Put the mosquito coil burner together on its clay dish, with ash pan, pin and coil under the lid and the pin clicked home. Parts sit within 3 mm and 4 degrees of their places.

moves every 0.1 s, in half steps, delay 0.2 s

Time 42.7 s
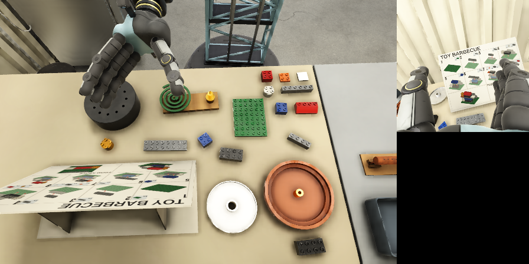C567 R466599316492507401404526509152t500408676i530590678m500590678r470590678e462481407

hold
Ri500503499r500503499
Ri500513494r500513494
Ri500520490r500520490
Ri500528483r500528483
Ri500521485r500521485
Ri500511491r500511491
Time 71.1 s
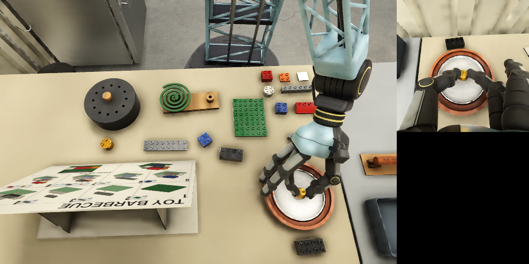C567 R562651275485568428401496516012t500484674i530599675m500518678r470596676e515505346

Rt500498499m500502499
Rt500492500i500508495m500506499r500509495
Rt500486501i500514491m500510500r500517490
Rt500484502i500515490m500511501r500519488
Rt500486501i500515489m500511500r500517488
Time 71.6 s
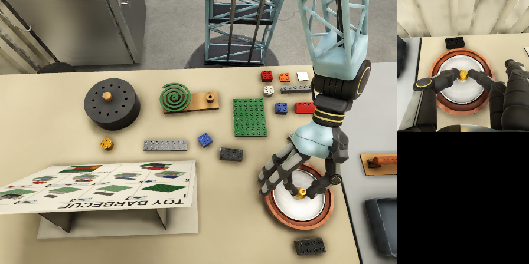C567 R562651275486568428401496516021t500479674i530603673m500523677r470601673e515505345

R502496499t500491501i500512490m500507500r500512491
R502488499i500509493r500508494
R500476500e494482512
R500466503t500495500i500503498m500504500r500502498
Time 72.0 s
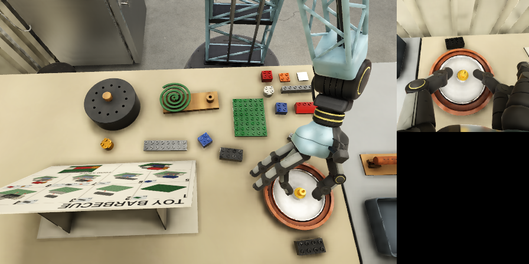C567 R562651275486568428401496516046t500465675i530619661m500534678r470620661e515505346

R494460505500502500500t500492500m500507500
R484454515500508500500t500489500m500510500
R467454529500516500500t500488500m500511500
R446458548500524500500t500488500m500512500
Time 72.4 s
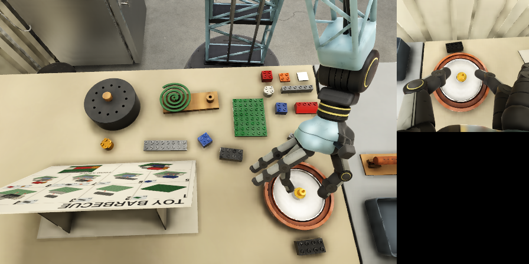C567 R561644276485568429402496517057t500459676i530625657m500539678r470624657e515500349

R429466562500532500500t500488500m500512500
R418476571498536501500t500488500m500512500
R417480572498538501500t500488500m500512500
R415486573498538501500t500488500m500511500e486478524
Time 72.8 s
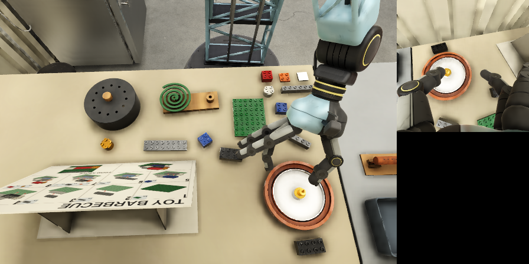C567 R549636286473568432406497534085t500445676i530625657m500553678r470625657e514490356

R415488573500538500500t500488500m500511500e483482524
R414492575500538500500e484484521
R415494573498540501500e484486518
R415498573500540503500e481490515
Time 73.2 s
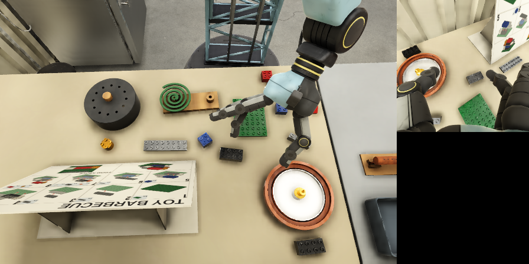C567 R532633301457568441418497557112t500432676i530625657m500567678r470625657e511485362

R414500572501540502500
R414500575501540502500
R414502575498540501500
R414506575498538501500
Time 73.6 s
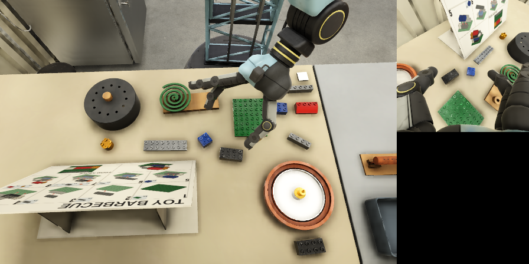C567 R517632314444567452433498575118t500429676i530625657m500570678r470625657e507482366

R414510572500538500500
R412512573501538502500e459506513
R416516571501538502500
R422522566500536500500
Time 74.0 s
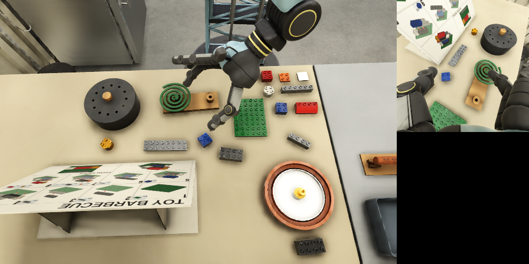C567 R497634331432567470458499591118t500428676i530625657m500570678r470625657e502481370

R434526555500530500500
R453530540500522500500
R470528524501514502500
R488520510
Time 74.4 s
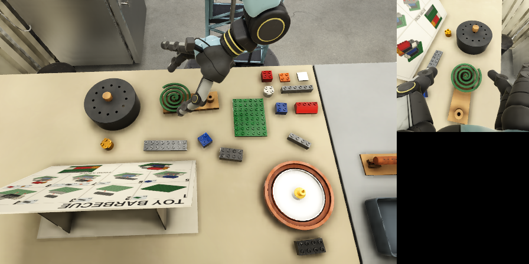C567 R482638344427567486480499598118t500428676i530625657m500570678r470625657e493484371

R497510503
hold
R500502500
hold
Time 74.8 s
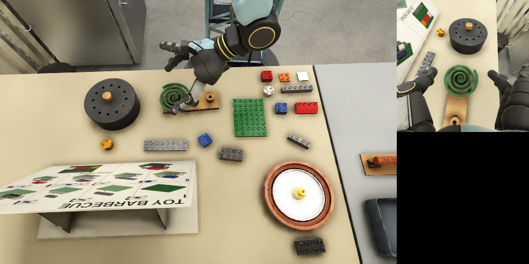C567 R479642346426567489484498599118t500428676i530625657m500570678r470625657e490488369

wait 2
R501506502
R501514502
R503526500
R503534500
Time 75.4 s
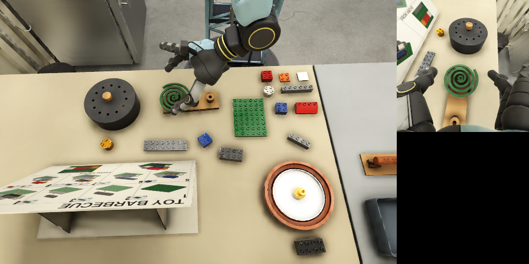C567 R479642346426567489484498599118t500428676i530625657m500570678r470625657e490488368

R503538500e484542474
R500534500
R498526501
R500518500
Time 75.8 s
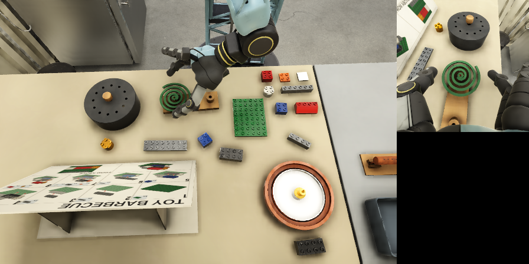C567 R480648346426567489484498599118t500428676i530625657m500570678r470625657e488495364

R501512502
R500508500
hold
R500502500
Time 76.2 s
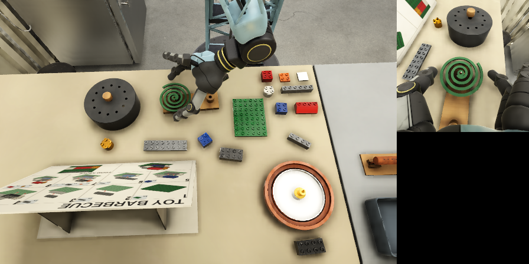C567 R480653346426567489484498599118t500428676i530625657m500570678r470625657e487500361

hold
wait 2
R500502500t500507500m500497500
Rt500508500m500495500
R498502501t500506500m500495500
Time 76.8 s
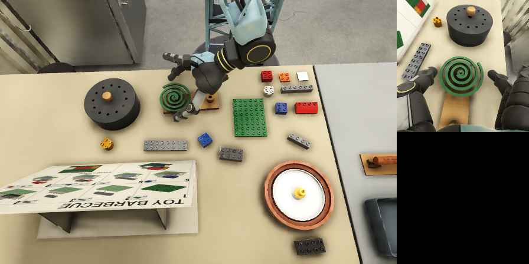C567 R479653346426567489484498599118t500429676i530625657m500570678r470625657e487500361

Rt500502500m500495500
Rm500495500
Rm500495500
Rt500502500m500495500
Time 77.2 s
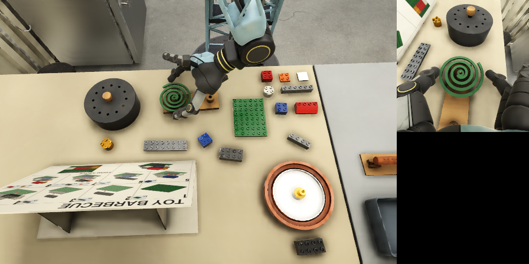C567 R479654346426567489484498599106t500435676i530625657m500564678r470625657e487501360

Rt500504500m500495500
Rt500504500m500495500
Rt500499500m500499500
Rt500502500i500499501m500495500r500498502
Rt500505500i500495504m500491500r500493506
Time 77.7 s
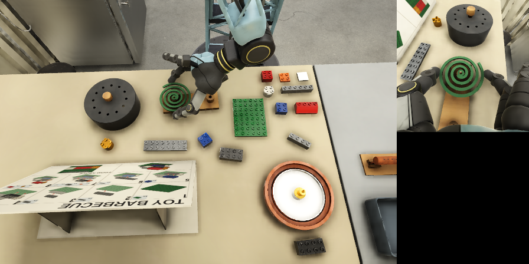C567 R479654346426567489484498599099t500436676i530625657m500559678r470625657e487501360

Ri500492507m500492500r500493506
Rt500507500i500492506m500491500r500492506
Ri500492506r500492506
R501496502i500492506r500492506
R501486502i500492505r500492505
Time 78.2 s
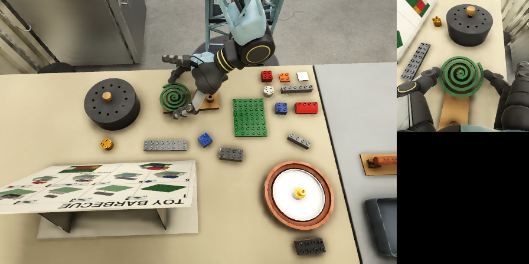C567 R479654346426567489484498599097t500437676i530618663m500557678r470618663e487501360

R505474496498498501500i500493505r500492505
R508460491498496501500r500492505
R525456477500490500500i500496502r500493504
R547456460500480500500i500499501
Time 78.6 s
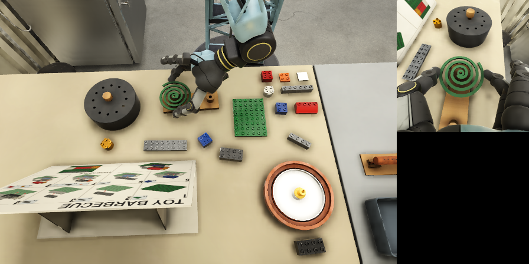C567 R479652346426567489484498599097t500437676i530609669m500557678r470609669e488498362

R567464443500470500500e539468504
R580470433500466500500i500499500r500498501e539476497
R583476428500464500500i500503498
R585482427500462500500
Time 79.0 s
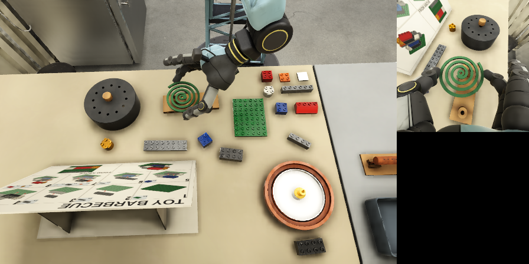C567 R486644340428566481474499597097t500437676i530606671m500557678r470601673e495490365

R585486427499462498500i500500499
R585488427499462498500i500500499
R583490425499462498500i500499500
R586494425500462500500i500495503e524504488
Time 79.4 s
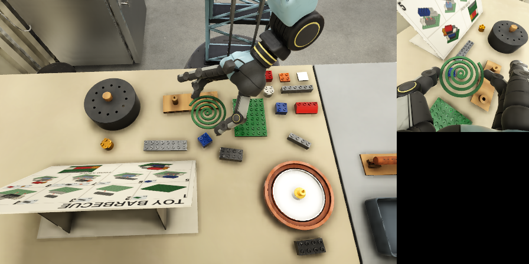C567 R505639324436567462448498585097t500437676i530608670m500557678r470600674e503488363

R583496425500462500500e518506488
R583498425499462498500e517508486
R585498424499460498500e517508486
R583500425499460498500
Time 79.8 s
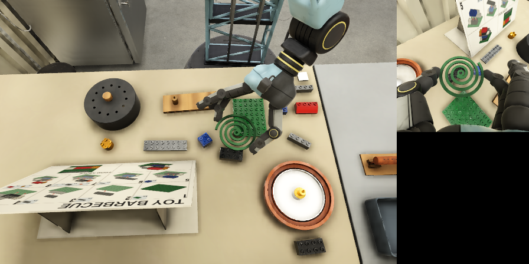C567 R521637310446567449430498571097t500437676i530605671m500557678r470600674e509488360

R583504425499460498500
R583506425499462498500
R580510428500462500500
R576514431500464500500
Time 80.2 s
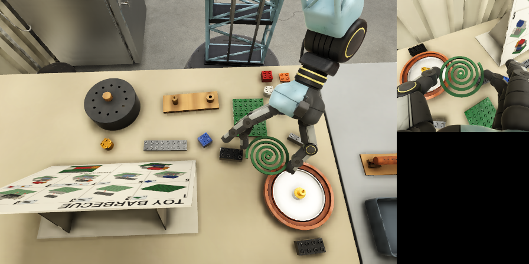C567 R541637293464567435412498547097t500437676i530602673m500557678r470600674e513490357

R562520443499470498500
R545524456500478497500
R526524474500486497500
R510514490
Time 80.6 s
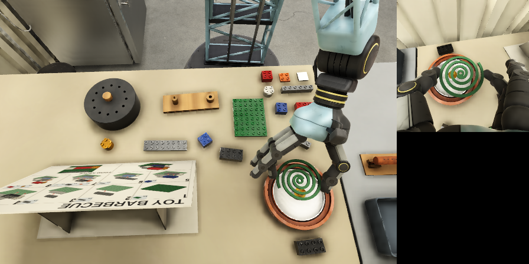C567 R555639280478567429404497527097t500437676i530602673m500557678r470600674e516494352

R500508500
R498504501
hold
hold
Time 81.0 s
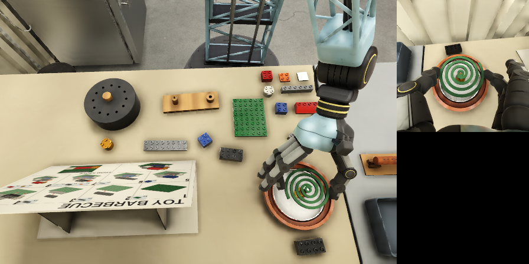C567 R560643276485567427402499519097t500437676i530602673m500557678r470600674e515498350

hold
hold
R499506498
R499510498
R499514498
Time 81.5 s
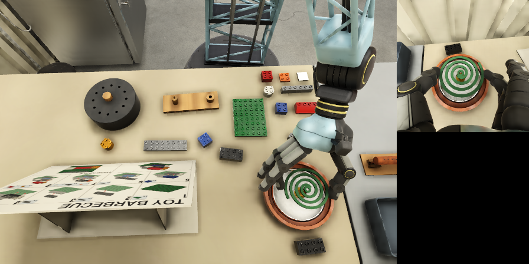C567 R560644276485567427402499519097t500437676i530602673m500557678r470600674e515498350

R499514498
R500514500
R500514500
R500512500
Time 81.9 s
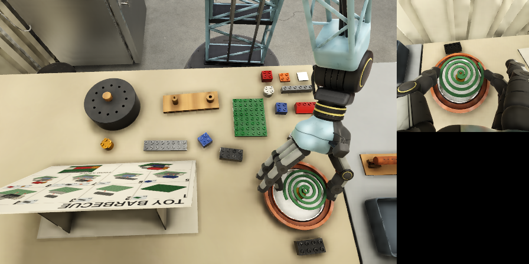C567 R560646275485567427402499519097t500437676i530602673m500557678r470600674e515501348

R500510500
R500510500e492514493
R500510500
hold
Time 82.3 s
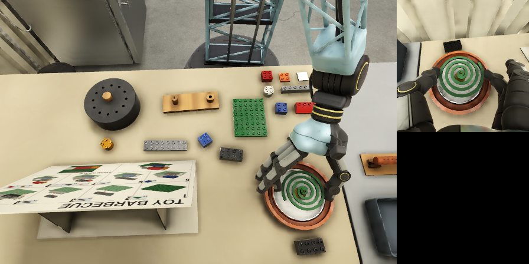C567 R560648275485567427402499519097t500437676i530602673m500557678r470600674e515503347

hold
hold
hold
Rt500503500m500495500
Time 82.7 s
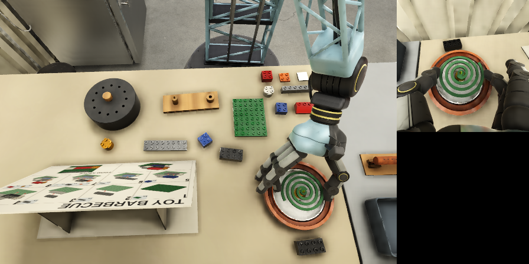C567 R560650275485567427402499519097t500437676i530602673m500557678r470600674e514505346

R500502500t500501500m500500501
Rt500499500m500501500
Rt500499500
Rt500498500m500500499
Rt500498500m500501500
Rt500494500i500501499m500505500r500502499
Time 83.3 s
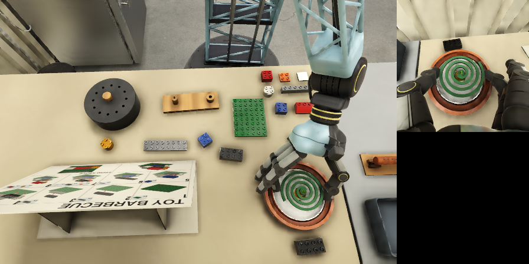C567 R560650275485567427402499519099t500436676i530602673m500559678r470600674e514505346

Rt500492500i500512493m500509500r500513492
Ri500516489m500509500r500516490
Ri500514490r500518488
Rt500498500i500506495r500512491
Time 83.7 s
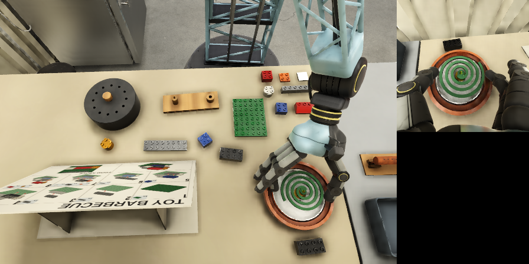C567 R560650275485567427402499519111t500431676i530609669m500565678r470607670e514505346

Ri500506495r500508493
Rr500505496
R500496500t500501500
R500488500i500506495
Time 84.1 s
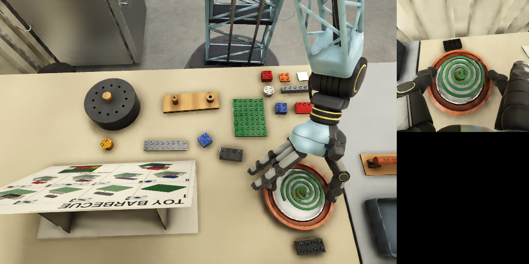C567 R560650275485567427402499519118t500428676i530615665m500569678r470622659e514505346

R497474503t500504500i500509492m500496500
R493464503t500507500m500493500
R478458508500502500500t500510500m500490500
R454460516500504500500t500510500m500489500
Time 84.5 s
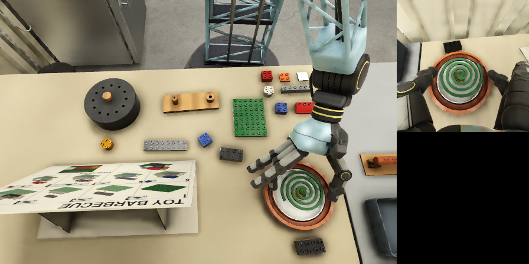C567 R560648275485567427402499519116t500429676i530617663m500569678r470625657e514503347

R428464525500506500500t500508500m500489500
R408470533500508500500t500506500m500489500
R399474537500508500500t500506500m500489500
R396480540501508502500t500507500m500488500
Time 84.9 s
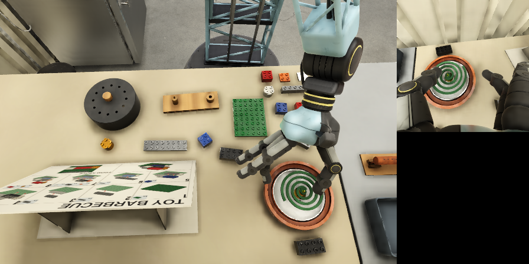C567 R551640278484567427402499521094t500439676i530620662m500556678r470624657e510494355

R396482540500508503500t500508500m500488500
R397486542498508501500t500509500m500488500
R398488546500510500500t500510500m500489500e445480550
R398488546500510500500t500511500m500495500
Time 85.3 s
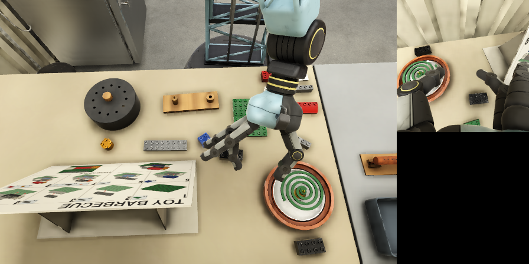C567 R528635287479566428404498527070t500447676i530620662m500540678r470624657e500487365

R398490546500508500500t500512500m500496500
R400492547500508500500t500512500
R399492550501510502500t500503499m500492498
R401494552501510502500t500515496i500502498m500474492r500497502
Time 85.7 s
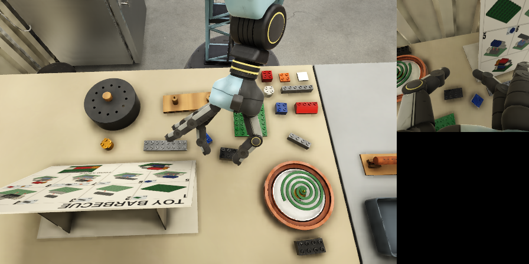C567 R507633296475566430405498532050t500459676i530620662m500532678r470624657e489482375

R402494551498508501500t500502500i500505495m500501500r500500499
R402496553498508501500t500504500i500505495m500500501r500501499
R401496556500508500500t500498502i500508493m500514504r500503497
R404496557501510502500
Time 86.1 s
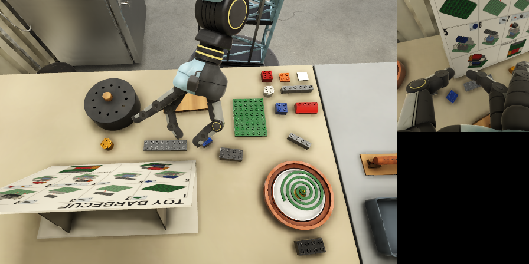C567 R490632305470566431407498538025t500469674i530619662m500517674r470620661e481479386

R403498558501510502500i500505496r500505496
R404500559500508500500r500503497
R405500561500508500500
R406500562498508501500r500505496e460500565
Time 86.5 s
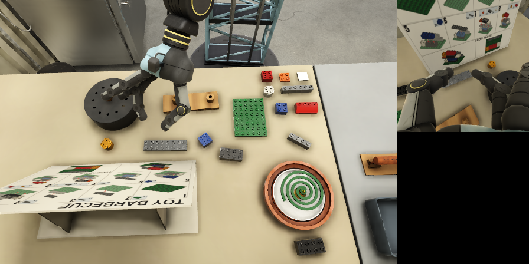C567 R467631318465566433410497544041t500467676i530625657m500531678r470620661e473477398

R408502561498510501500r500505496e462502564
R408504564500510500500e465504564
R412504563500508500500r500504496e468504559
R420506560501508502500r500502498e470506555
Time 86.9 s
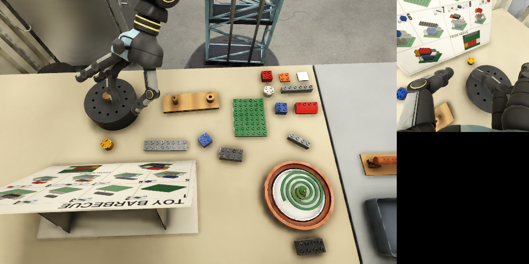C567 R448631331461566435413498549041t500467676i530625657m500531678r470622659e465477411

R432510550501506502500e472510545
R449514539500506500500e475514533
R468514524
R486510511
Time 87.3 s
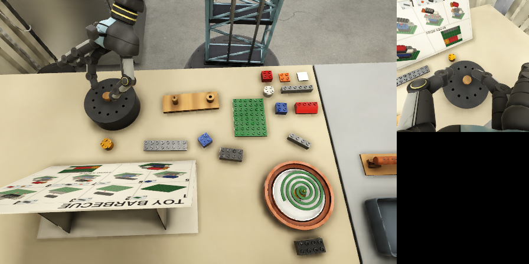C567 R433633342458566437415497553041t500467676i530625657m500531678r470624657e458478423

R497506503
hold
R500502500
hold
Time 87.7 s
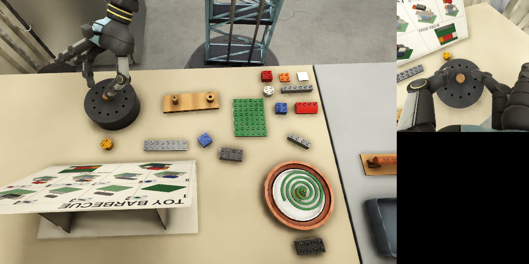C567 R430635344458566438416497554041t500467676i530625657m500531678r470625657e455480425

hold
hold
R503508500
R504520499
R507536499
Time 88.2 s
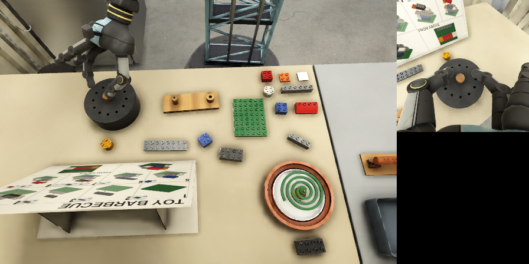C567 R430635344458566438416497554041t500467676i530625657m500531678r470625657e455480425

R506542498
R504538499
R501528502
R501516502
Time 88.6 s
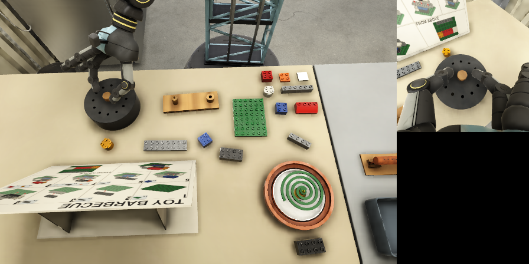C567 R431642344458566438416497554041t500467676i530625657m500531678r470625657e451486423

R501510502
R500504500
R500502500
hold
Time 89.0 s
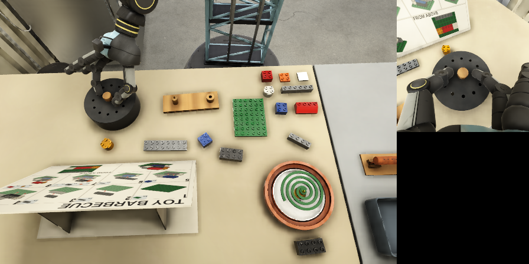C567 R431646344458566438416497554041t500467676i530625657m500531678r470625657e448490421

hold
R500500500
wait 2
Rt500504500m500497500
R500502500t500505500m500495500
Rt500505500m500495500
Rt500505500m500495500
